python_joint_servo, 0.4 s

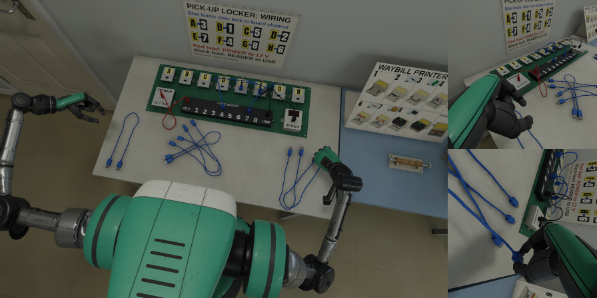R joints -4 39 34 123 59 -78 -77, 455 -441 86, 49 -44 -75, 49 85 -18, 3, tips 15 35 124, 15 61 126, 7 45 63, -10 43 56, -22 42 51. L joints 77 98 -65 88 143 -75 -25, 424 431 215, -19 -58 -79, -92 38 -5, 9, tips 15 -29 124, 15 -64 126, 7 -43 74, -10 -40 66, -21 -39 59. Torso joints 208. Base. Camera 98 -89 1061, 31 6 -95, 17 -98 0
right.servo_j([-0.068, 0.678, 0.587, 2.139, 1.036, -1.364, -1.344])
right.gripper.move(0.003)
right.move_thumb(0.015, 0.035, 0.124)
right.move_index(0.015, 0.061, 0.126)
right.move_middle(0.007, 0.045, 0.063)
right.move_ring(-0.010, 0.043, 0.056)
right.move_little(-0.022, 0.042, 0.051)
left.servo_j([1.347, 1.711, -1.139, 1.543, 2.503, -1.300, -0.444])
left.gripper.move(0.009)
left.move_thumb(0.015, -0.029, 0.124)
left.move_index(0.015, -0.064, 0.126)
left.move_middle(0.007, -0.043, 0.074)
left.move_ring(-0.010, -0.040, 0.066)
left.move_little(-0.021, -0.039, 0.059)
torso.move(0.208)
base.move(0.000, 0.000, 0.000)

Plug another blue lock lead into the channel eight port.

right.servo_j([0.131, 1.010, 0.320, 2.135, 1.110, -1.502, -1.460])
right.gripper.move(0.000)
right.move_thumb(0.017, 0.056, 0.116)
right.move_index(0.019, 0.039, 0.118)
right.move_ring(-0.010, 0.042, 0.056)
right.move_little(-0.021, 0.041, 0.051)
left.servo_j([1.347, 1.710, -1.139, 1.543, 2.503, -1.300, -0.444])
left.move_index(0.016, -0.064, 0.126)
